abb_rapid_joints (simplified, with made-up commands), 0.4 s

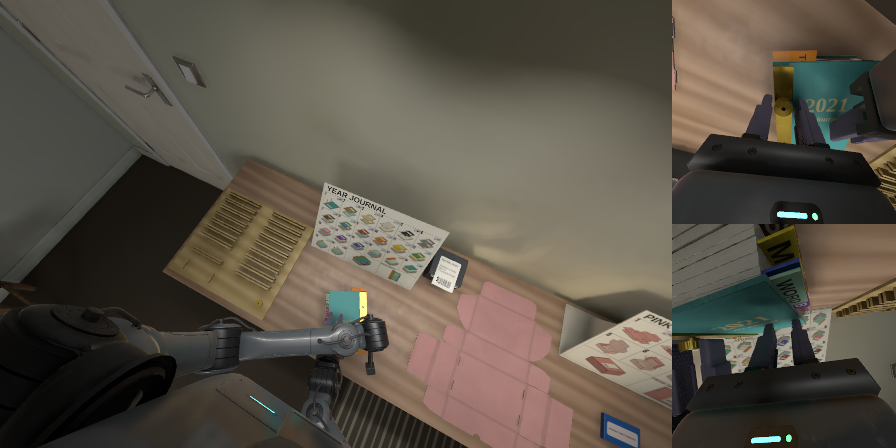R joints -21 8 -64 77 46 -4 11, 226 38 79, 79 25 -56, -30 95 0, 23. L joints -2 2 -58 84 4 -82 71, 234 -67 83, 0 0 -100, -29 96 0, 34. Torso joints 754. Base. Head 29 68. Camera 210 27 982, 33 18 -93, 48 -88 0
T_ROB_R: MoveAbsJ [-20.6,7.6,-64.4,77.1,46.5,-3.7,10.8], v10, fine, tool0;
T_ROB_R: g_MoveTo 23.5;
T_ROB_L: MoveAbsJ [-1.9,1.8,-58.4,83.8,4.1,-81.5,71.1], v10, fine, tool0;
T_ROB_L: g_MoveTo 33.7;
Set_torso [754.5];
Set_base [0.0,0.0,0.0];
Set_head [28.6,68.2];

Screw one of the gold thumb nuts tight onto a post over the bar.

T_ROB_R: MoveAbsJ [-20.4,7.7,-64.1,76.5,45.7,-4.5,11.4], v20, fine, tool0;
T_ROB_L: MoveAbsJ [-2.9,0.8,-58.7,83.6,12.7,-81.4,79.7], v10, fine, tool0;
